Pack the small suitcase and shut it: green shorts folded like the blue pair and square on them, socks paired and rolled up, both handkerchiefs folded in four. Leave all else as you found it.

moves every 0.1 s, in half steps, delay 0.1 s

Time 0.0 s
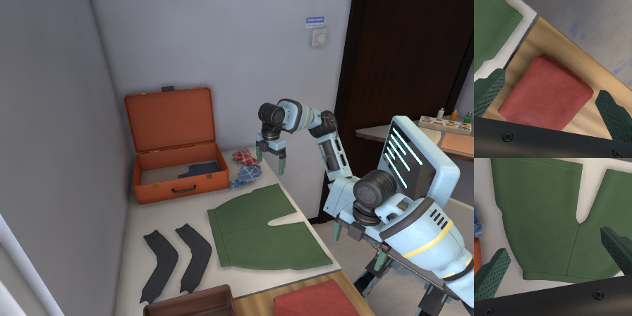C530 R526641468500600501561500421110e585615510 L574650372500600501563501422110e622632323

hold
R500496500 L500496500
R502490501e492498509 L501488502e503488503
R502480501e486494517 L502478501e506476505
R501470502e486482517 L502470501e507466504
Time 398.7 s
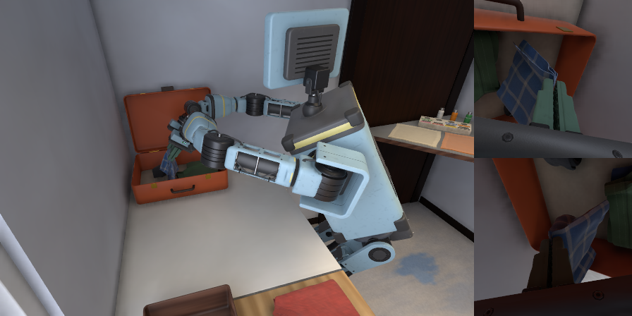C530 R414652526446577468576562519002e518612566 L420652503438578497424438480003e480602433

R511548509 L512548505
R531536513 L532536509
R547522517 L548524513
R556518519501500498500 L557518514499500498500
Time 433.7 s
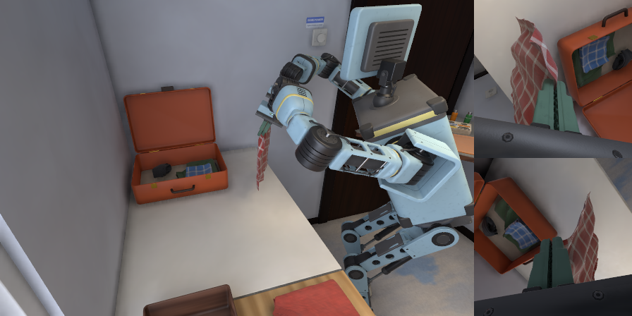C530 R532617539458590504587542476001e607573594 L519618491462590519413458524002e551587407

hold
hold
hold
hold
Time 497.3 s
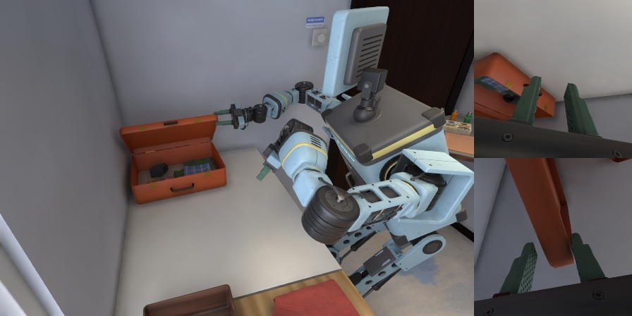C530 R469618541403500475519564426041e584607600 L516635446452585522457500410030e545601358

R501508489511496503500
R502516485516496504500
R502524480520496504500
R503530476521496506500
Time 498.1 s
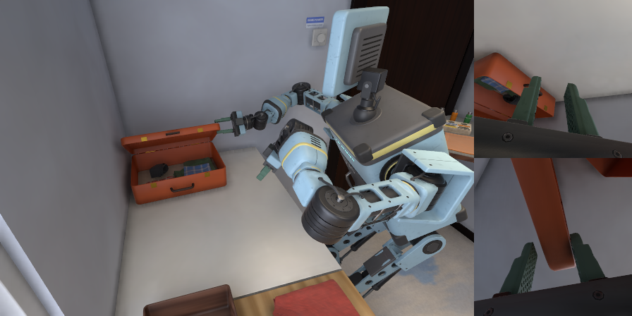C530 R471628533404500471517582445041e580609598 L516635446452585522457500410030e545601358

R506536477518500505500
R506538477518500505500
R506540479518500505500
R505538482516500505500
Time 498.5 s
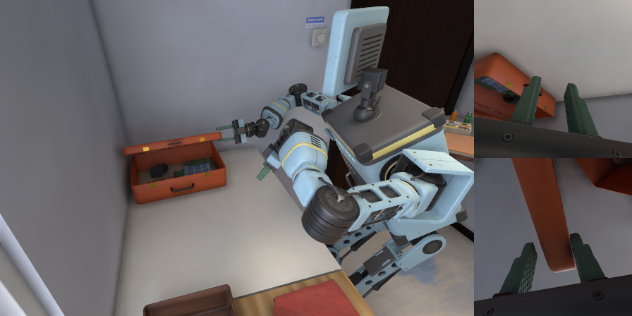C530 R473636528404500470514589457041e576610596 L516635446452585522457500410030e545601358

R504538484516500505500
R504540484519500507500
R504540484519500507500
R504542486518502505500
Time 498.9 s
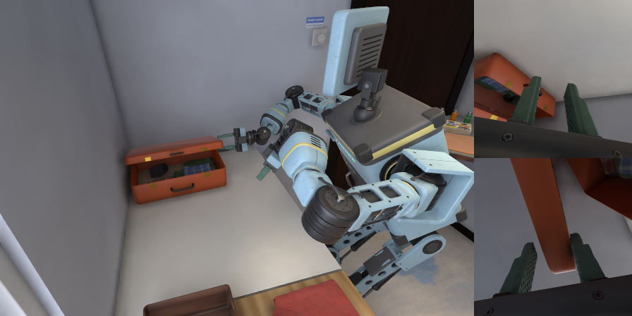C530 R474645525405500470509595469041e571613594 L516635446452585522457500410030e545601358

R505540488518502505500
R503540489518500505500
R503540489518500505500e489528493
R501534491516500505500e492526494
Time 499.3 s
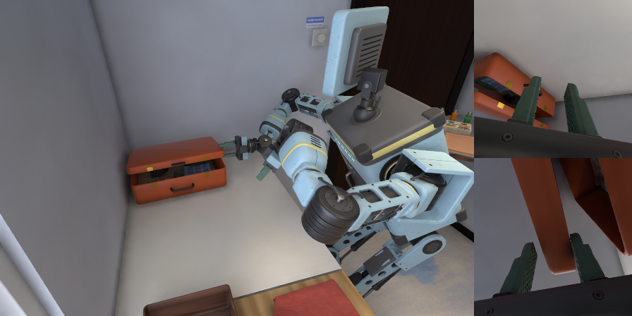C530 R474654522404500471506598482041e568617592 L516635446452585522457500410030e545601358

R503526495512500505500e492514494
R501510498
hold
hold
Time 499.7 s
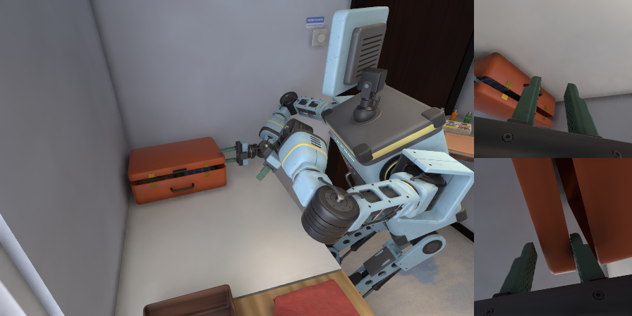C530 R475658521404500471503599489042e566619591 L516635446452585522457500410030e545601358

R502504499502500499500
R504508499
R508510500504500501500
R513508502
R516504505502500501500
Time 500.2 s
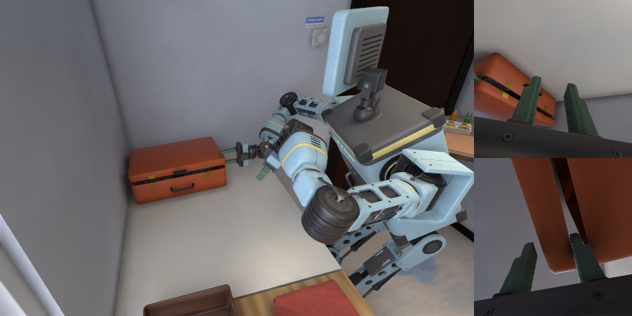C530 R476660521404500471503600492041e567619591 L516635446452585522457500410030e545601358

R519502507
R519500507
R518500505
R518500505
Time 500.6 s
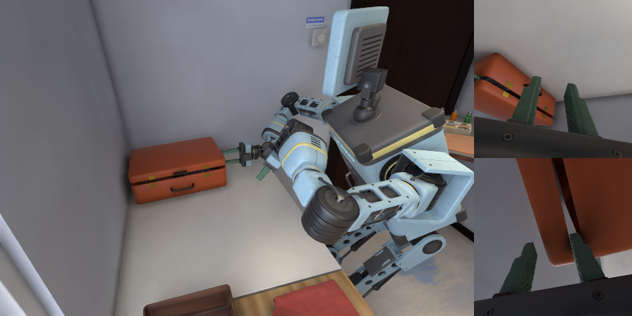C530 R479660522404500471502600492041e570620593 L516635446452585522457500410030e545601358

R519500507
R518500505
R518500505
R514500504
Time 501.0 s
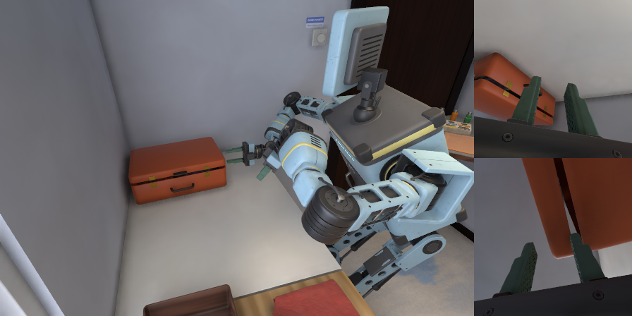C530 R483660523404500471502600492041e573620595 L516635446452585522457500410030e545601358

R509500503
hold
hold
R500500500
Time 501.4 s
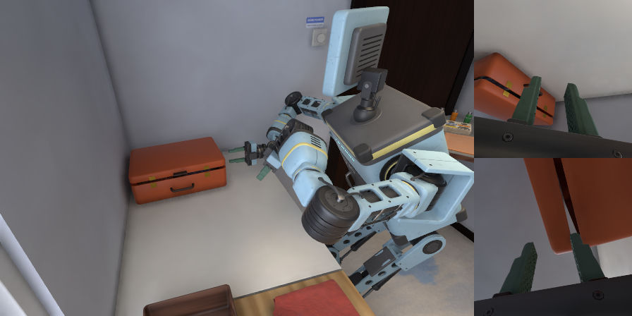C530 R485660524404500471502600492041e574620595 L516635446452585522457500410030e545601358

hold
R500498500499500498460
R500490500504500493460
R499478502510500484465
R499468502513502475500
R499466498515502468500
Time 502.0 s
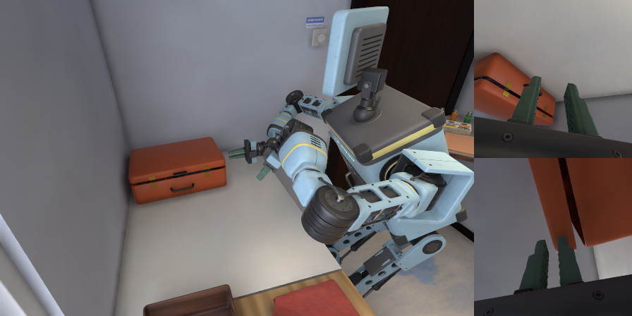C530 R485657524405509471510599497000e577616597 L516635446452585522457500410030e545601358

R499466496517502468500
R497470497519502467500
R497476497519500465500e491456490
R497482497517500466500e486460488
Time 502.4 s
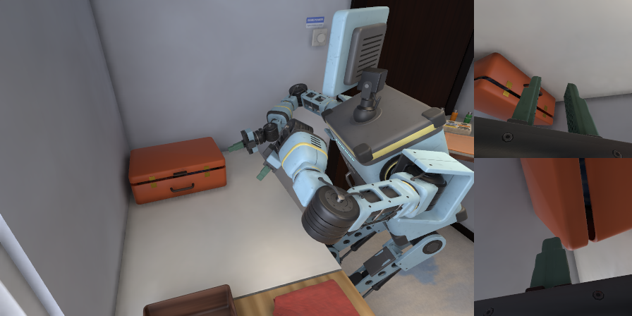C530 R484649524409535476533594509000e577606597 L516635446452585522457500410030e545601358

R493486496514502464500e476464482
R486492494510502464500e468464476
R478492490507500462500e459464469
R471494488507500462500e453466464
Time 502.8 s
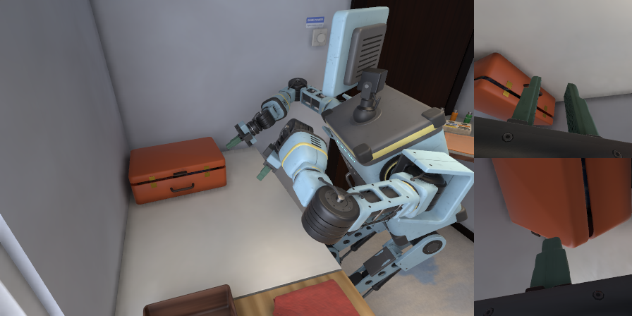C530 R482647523421559481556581518000e571598592 L516635446452585522457500410030e545601358

R466494485507500462500e446464454
R464494484509500462500
R468496485509502462500
R471500486508502464500
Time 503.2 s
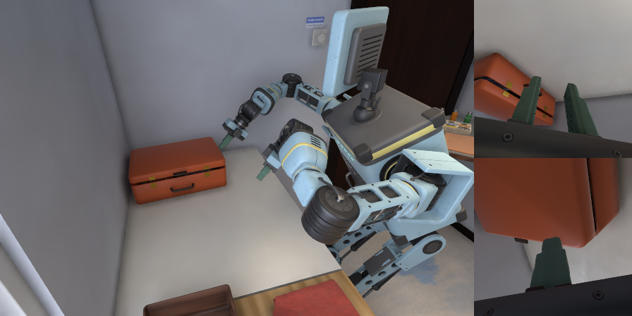C530 R474645520441579485576561522000e559590581 L516635446452585522457500410030e545601358

R468506485508502464500
R466512485508502464500
R466520483508502464500
R468528485508502464500e443508417
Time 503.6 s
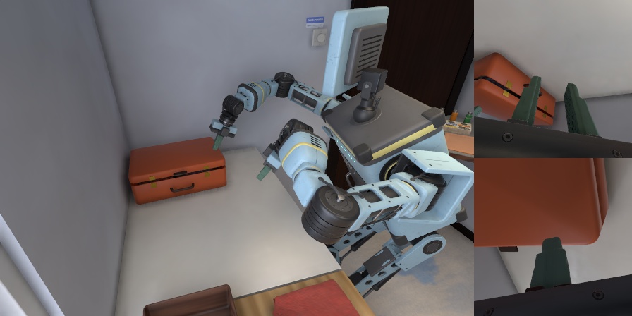C530 R467647517464593491590537524000e546589566 L516635446452585522457500410030e545601358

R478528488506502471500e456512430
R486524494504500480500e470512449
R494516500e484510476
R498504501
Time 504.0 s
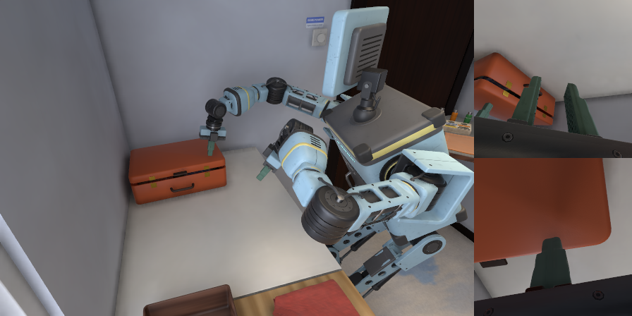C530 R463653515483598496595517525000e539591555 L516635446452585522457500410030e545601358

R500500500500502500500
hold
hold
hold
